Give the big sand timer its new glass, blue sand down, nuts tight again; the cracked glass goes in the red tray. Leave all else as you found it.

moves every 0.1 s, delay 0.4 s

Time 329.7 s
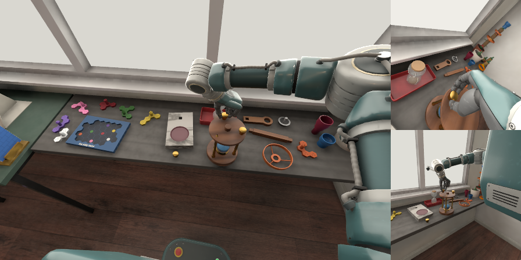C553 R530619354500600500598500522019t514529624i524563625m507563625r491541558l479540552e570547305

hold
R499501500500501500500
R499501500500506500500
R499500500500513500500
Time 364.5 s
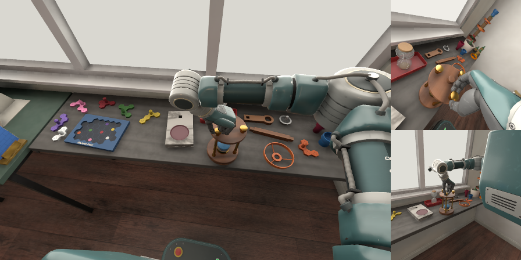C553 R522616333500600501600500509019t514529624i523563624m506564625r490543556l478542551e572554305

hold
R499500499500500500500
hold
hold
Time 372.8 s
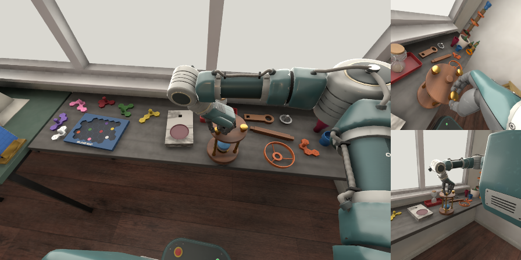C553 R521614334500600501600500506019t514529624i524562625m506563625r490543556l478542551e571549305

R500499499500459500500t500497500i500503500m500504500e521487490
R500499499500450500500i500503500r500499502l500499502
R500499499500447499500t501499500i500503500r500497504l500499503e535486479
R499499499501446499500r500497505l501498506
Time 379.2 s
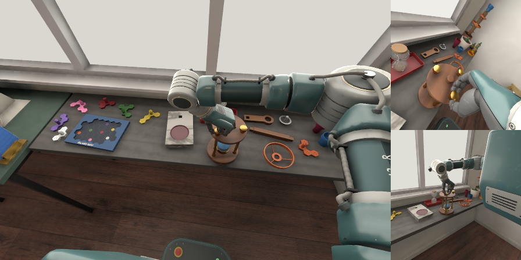C553 R521617334500600501600500506019t513529624i524563625m506563625r490543556l478542551e571554305

R499500498499496500500t500499500i500501500m500501500e499493500
R499500499499492500500i500501500m500502500e502496499
R499500499499482500500t500498500i500502500m500502500
R499500498500471499500t500498500i500503500m500503500
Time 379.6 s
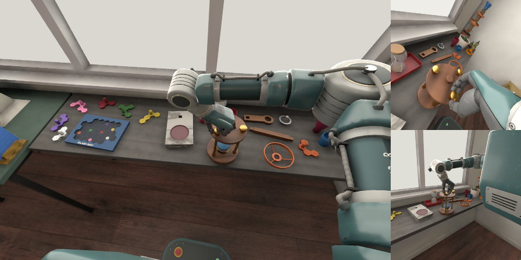C553 R521617333500600501600500507020t514529624i524563625m506564625r490543556l478542551e570551305

R499500498500460499500t500498500e519486491
R499499499500451499500
R500499500500447500500i500502500m500502500r500499502l500499501e535487480
R500499499500446500500t501499500r500498506l501498505
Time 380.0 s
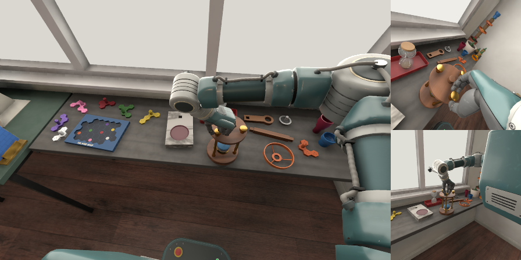C553 R521617333500600500594500533025t514526624i524565625m506566625r490543556l478542551e573548304

R500499499500445500500i500502500r500498504l500499504e544492469
R499499500501446500500r500498506l500499503
R499499500501447500500r500499505l501498503e536494467
R499499500500449500500
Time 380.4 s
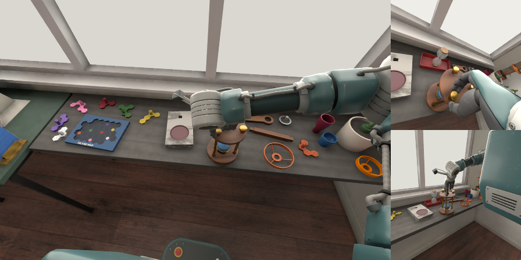C553 R521617333500600500545500589028t514525624i524568625m506569625r490542558l478540552e588542296

R499499500500457500500r500500502l501499502
R500499500500465501500r500500501l500500501e508490487
R500499501500469501500r500500501l500501501
R499498501501471500500
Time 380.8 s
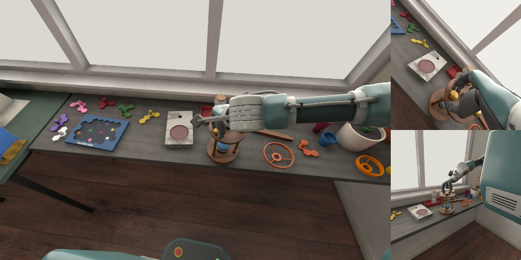C553 R521617333501600500467501594029t515525624i524569625m506569625r490540565l479538557e602539283

R499499501501473500500l500501501e501502499
R499499501501473500500e506521500
R499500499500473500500l500500501e508536501
R499500498500471500500e505542503
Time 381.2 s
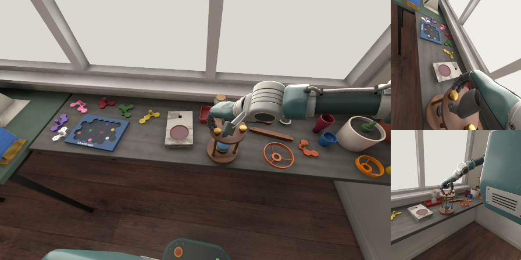C553 R521617333500600499426500567030t515525624i524569625m506569625r490540566l479539558e604534279

R498500498500464500500e500550507
R498499499500457499500
R499500499501451499500
R498500499501447500500
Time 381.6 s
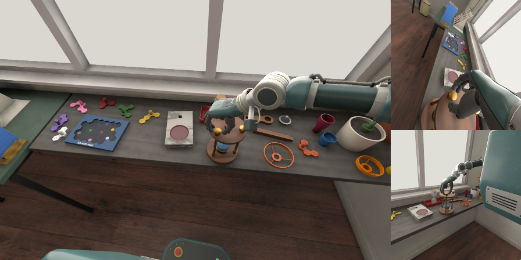C553 R521616333500600500405500532030t515525624i524569625m506569625r490540566l478539559e606546279

R498500498500446500500
R498500498501446499500e461503530
R498500499501456499500
R499499499501469498500e474492517
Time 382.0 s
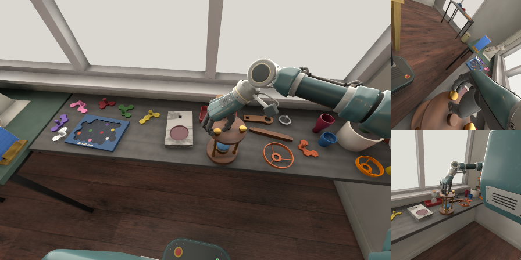C553 R521617333500600500404500472030t515525624i524569625m506569625r490540566l478539560e602558285

R500499499501483498500
R500499499500494499500
hold
hold
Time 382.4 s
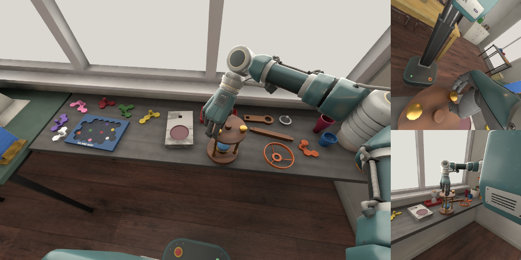C553 R521617333499600500449499414030t515525624i524569625m506569625r490540566l478539560e585560298

hold
hold
hold
hold
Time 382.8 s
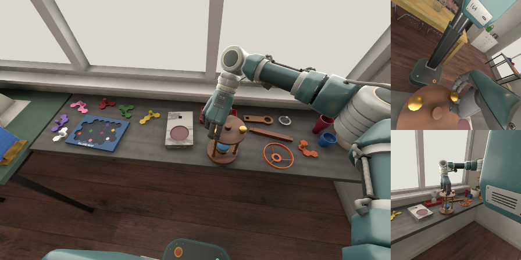C553 R521617333500600499453499412030t515525624i524569625m506569625r490540566l478539560e584559299

R498499500
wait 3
Rt500503500i500497500m500496500
R499500499500502500500i500496500
R499500499500508500500t500503500m500496500
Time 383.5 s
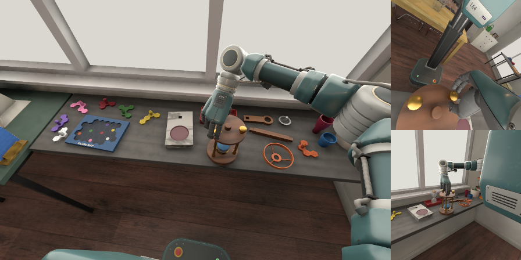C553 R521617333500600499453499412030t515525624i524569625m506569625r490540566l478539560e583559299

R499500499500517500500t500503500i500496500m500496500
R499500499500527500500i500496500m500496500
R500500499500538500500t500498500i500501500m500496500
R500501499500544500500t501502500i499500500m500499500
R500501500500546501500t502507498i499498499m500498498r500500498l501501498
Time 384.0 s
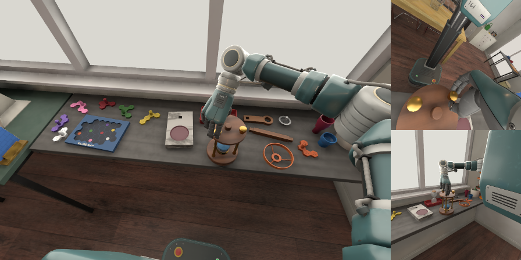C553 R521617333500600499446499416023t515528624i524566625m506565625r490540566l478539560e586560297

R500500501500546501500t502511498i499495499m500495498r500500497
R500501500500546500500t501509498r500500497l501500497
R499501500501546500500i499494499m499494498r500500497l500500498
R499501500501546500500r500500497l500500498
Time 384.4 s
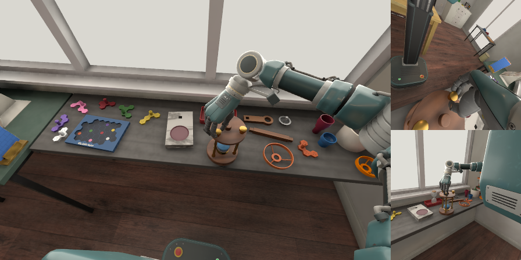C553 R521618333500600499409500459022t514528624i524565625m506564626r490540566l478539560e599561287

R500502500500546500500t500508498r500500497l500500498
R500502499499546501500m500495498r500500497l501501498
R499502499500547501500
R499502499500547500500r500501497l500501498
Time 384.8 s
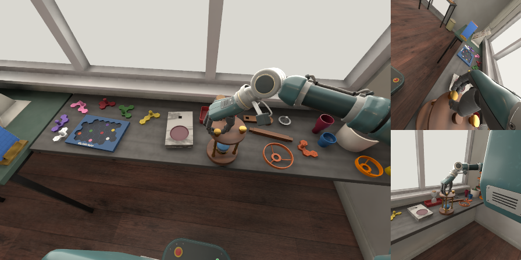C553 R521618333500600500404500527019t515530624i523564625m506563625r490540562l479540556e608557278

R499502500500547500500
R499502500499547499500
R499502500499547499500t501509498m500496499r500501499l500501498
R499502500500547499500
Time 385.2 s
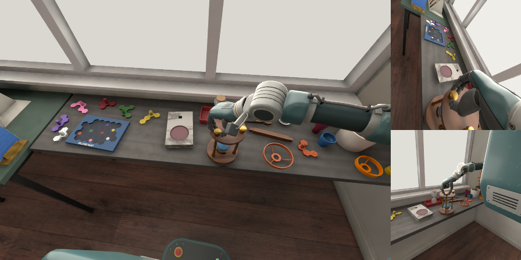C553 R521618333499600500443500582019t514530624i523564625m506563625r490540559l479540554e608556278

R499502499500547499500
R499502499499547499500m500497499r499501499
R499502499499547499500
R499501499499547499500
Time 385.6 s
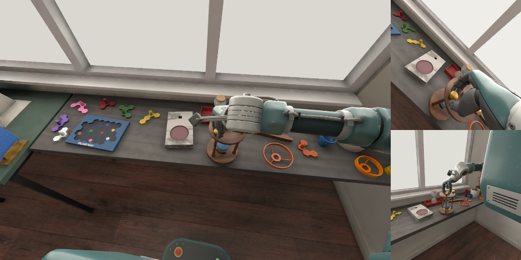C553 R521618334499600500508500600019t514529624i523563625m506562625r490541557l478541552e598561289

R499501499498547499500
R498502499498547499500t504511498i500497499r500501499
R498501499499540499500
R499500499499531500500
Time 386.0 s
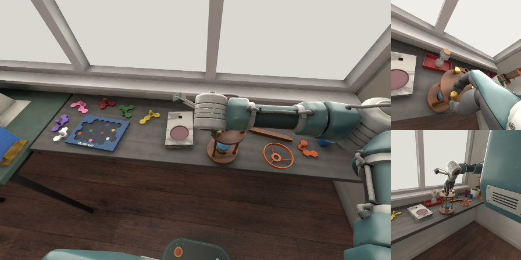C553 R521617334499600501570500571019t513529624i523562625m506562625r490542556l478542551e582568299

R499500499499519500500
R499500499
hold
hold
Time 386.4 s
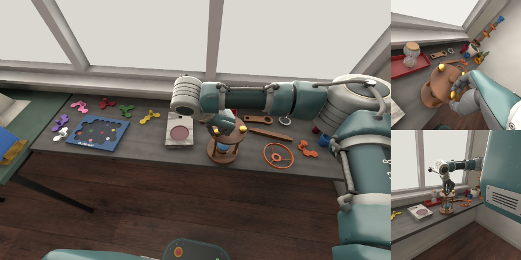C553 R521618334500600501599500517019t512530624i524563625m506563625r490543556l478542551e572556305

R499500498499499499500t503506498i499497499m500497499
R499500498499498499500t501501500i500499500m500499500e498485500
R499500498499496500500t500499500i500501500m500501500
R498500498499492500500t500499500i500502500m500502500
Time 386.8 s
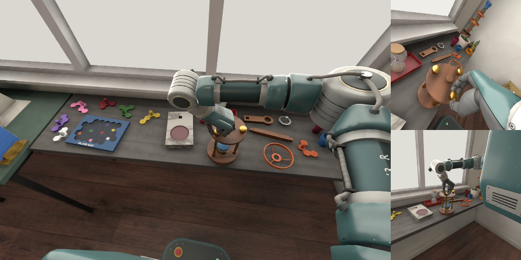C553 R521618334500600501600500506019t513530624i524563625m506563625r490543556l478542551e571555305

R499500499500482499500t500498500i500502500m500503500
R499500499500472499500t499498500i500502500m500503500
R499499499500460500500t500497500i500503500m500503500e520486491
R500499499500452500500i500503500m500503500r500498502l500499502
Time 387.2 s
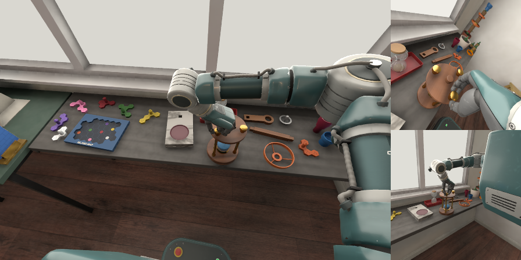C553 R521616333500600500599500510021t513528624i524564625m506564625r490543556l478542551e571549305

R500500499500448499500t501498500r500499504l500499503e534485481
R500501499500448499500t502499500r500497505l501497504
R499499500501448500500r500499506l501498505e542492471
R499498500501447500500t501500500r500500504l500500503
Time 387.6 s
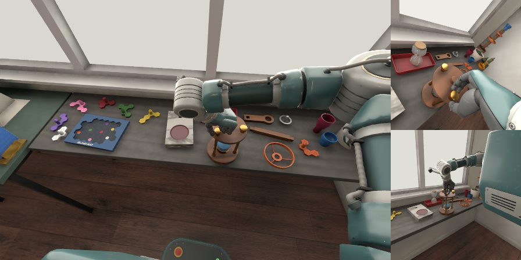C553 R521617333500600500583500556027t513525624i524567625m506568625r490543556l478542551e579545301

R499499499500447500500r500500504l500500503e537494467
R500499500500449500500r500500502
R500499501500456500500r500500502
R499499500500463500500l501500502e511489485
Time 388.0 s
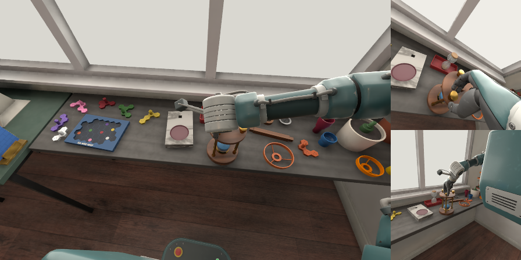C553 R521617333500600500519500598030t514524624i524569625m506569625r490540562l479539556e596541289

R499498500500466501500r500500501
R499498501501469501500
R500499502501472500500
R499500501501473500500e505521501
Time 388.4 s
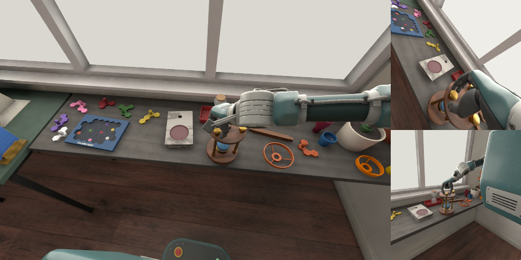C553 R521617333501600499456501590030t515524624i524569625m506569625r490540565l478539558e603538281

R498499500500472500500e511541500
R499500498500467500500e507551503
R499500498500462500500e498550509
R498500498500463500500
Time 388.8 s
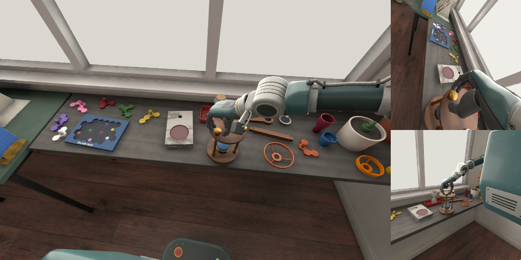C553 R521616333500600500417500556030t515524624i524569625m506569625r490540566l479539560e605537279

R498500498501469500500
R498499499501479500500
R499499499500490499500
hold
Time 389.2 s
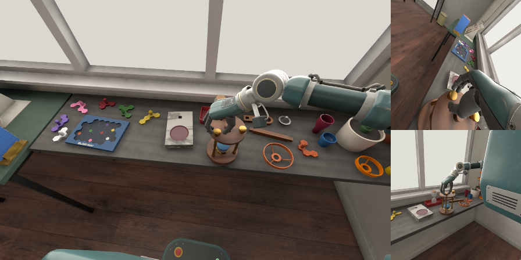C553 R521617333499600499400500508030t515524624i524569625m506569625r490540566l479539560e604556282

hold
hold
R499500499500501500500t500504500i500495500m500495500
R498500499500503500500
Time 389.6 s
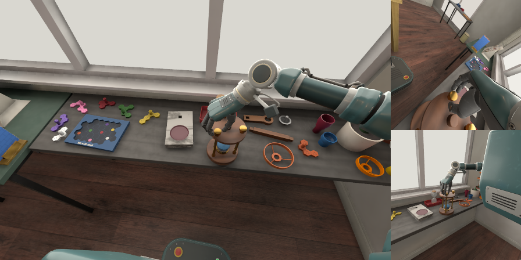C553 R521617333500600499402500482030t515524624i524569625m506569625r490540566l479539560e602558285

R498500498500509500500t500504500i500495500m500495500
R499500499500518500500t500504500i500495500m500495500
R500500499500529500500t501499500i500499500m500495500
R500501499500539500500t501502499i499498499m500498499
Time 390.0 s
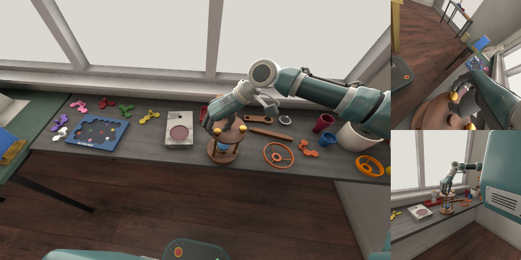C553 R521617333500600499401500484024t515527624i524565625m506566625r490540566l479539560e602558284

R500502499500545500500t502506499i499496499m500497498r500500499l500500499
R500502499501545499500t501511497i499494498m500495497r500500497l500500497
R500502499501545499500l501500497
R499502499500548500500t501509498m500494498r500500497
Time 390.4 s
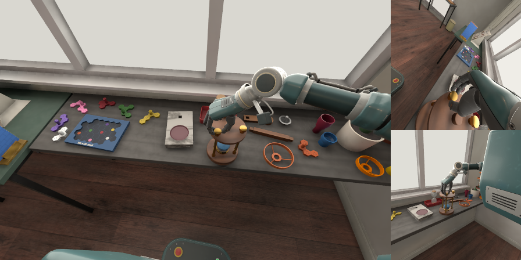C553 R521617333500600499403500525021t515528624i524564626m506563626r490540566l479539560e607554279

R499501499499551501500i499494498r500500497l501501497
R499502499500550501500
R499502499500548500500r500500497l500500498
R499502499500548499500r500500497l500500498
